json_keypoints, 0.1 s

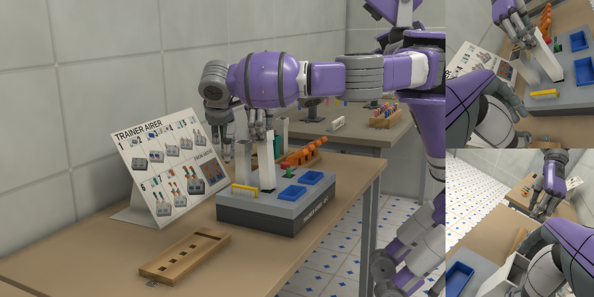R 468 164 247, -9 13 -99, 33 94 9, 41, tips 14 19 124, 23 74 125, 6 75 125, -11 43 56. L 531 366 243, 0 0 -100, -19 98 0, 20, tips 15 -29 124, 23 -64 126, 6 -64 125, -10 -40 66. Base. Camera 299 1413 563, 22 -94 -27, -98 -22 -4
{"right": {"points": [479.0, 148.2, 365.3, 458.0, 135.3, 244.0, 478.1, 192.6, 249.7], "thumb": [13.9, 18.5, 124.3], "index": [23.5, 74.4, 125.3], "middle": [5.9, 74.7, 125.4], "ring": [-10.8, 43.0, 55.7]}, "left": {"points": [530.8, 366.2, 363.1, 527.2, 386.0, 243.1, 534.7, 346.6, 243.0], "thumb": [15.0, -29.2, 124.3], "index": [23.4, -64.4, 125.5], "middle": [6.4, -64.2, 124.9], "ring": [-9.9, -39.8, 66.1]}, "base": [0.0, 0.0, 0.000]}

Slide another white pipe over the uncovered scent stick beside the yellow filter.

{"right": {"points": [479.8, 148.8, 359.3, 461.2, 142.2, 238.7, 476.2, 185.7, 242.8], "thumb": [16.8, 49.2, 115.9], "index": [22.6, 59.0, 121.4], "middle": [5.6, 60.2, 121.1], "ring": [-10.8, 43.1, 55.6]}, "left": {"points": [530.7, 366.2, 363.1, 527.1, 386.1, 243.2, 534.7, 346.4, 243.1], "thumb": [15.2, -29.1, 124.3], "middle": [6.4, -64.8, 125.7], "ring": [-9.7, -40.1, 65.7]}, "base": [0.0, 0.1, 0.000]}
